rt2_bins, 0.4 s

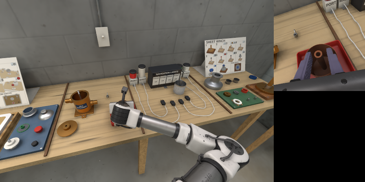R 730 -95 97, 80 -16 -57, -20 -98 0, 33. Base. Head -18 39. Camera 252 -26 575, 74 -23 -63, -30 -95 0

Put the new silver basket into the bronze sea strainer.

0 128 128 133 128 128 128 167 128 128 128 128 128
